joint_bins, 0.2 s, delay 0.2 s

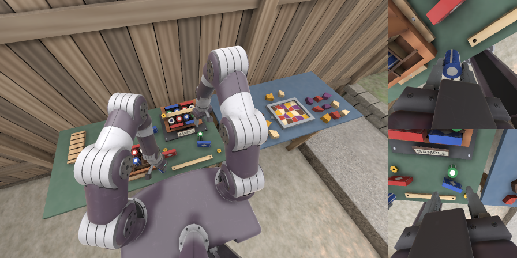R joints 3 32 18 104 0 25 -18, 440 -207 225, 1 0 -100, 26 -96 0, 57. L joints -24 45 30 117 0 -12 -22, 291 86 90, -1 0 -100, -71 -70 0, 39. Torso joints 884. Base. Camera 9 -23 904, 50 -16 -85, -31 -95 0

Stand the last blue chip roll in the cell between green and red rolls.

128 128 128 128 128 128 128 155 155 122 115 129 135 145 94 86 128 128 128 128
